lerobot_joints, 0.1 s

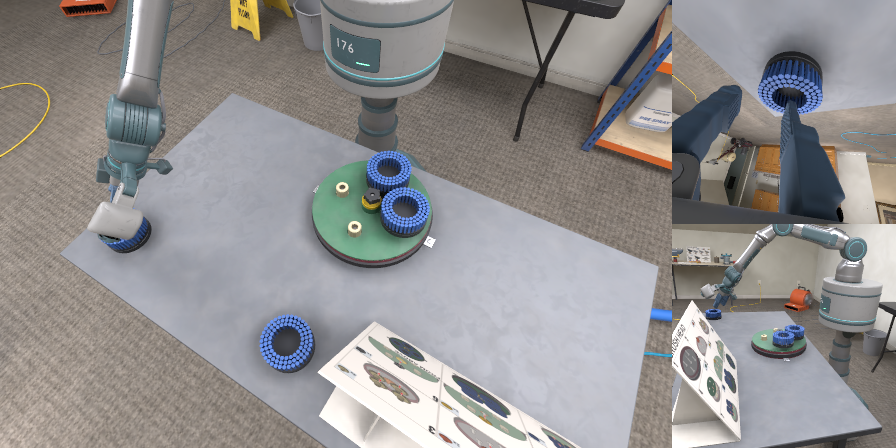R joints 10 71 70 114 -17 -90, 798 -203 83, 45 -35 -82, 63 77 1, 51. Torso joints 292. Base. Camera 871 437 694, -41 -31 -86, -54 84 -5
{"j1.pos": 10.0, "j2.pos": 70.5, "j3.pos": 70.4, "j4.pos": 114.2, "j5.pos": -17.3, "j6.pos": -89.9, "grip.pos": 57, "t1.pos": 292.1, "forward.pos": 0.0, "left.pos": 0.0, "turn_left.pos": 0.0}

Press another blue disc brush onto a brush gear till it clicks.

{"j1.pos": 10.0, "j2.pos": 71.0, "j3.pos": 69.7, "j4.pos": 114.1, "j5.pos": -17.4, "j6.pos": -89.9, "grip.pos": 57, "t1.pos": 292.1, "forward.pos": 0.0, "left.pos": 0.0, "turn_left.pos": 0.0}
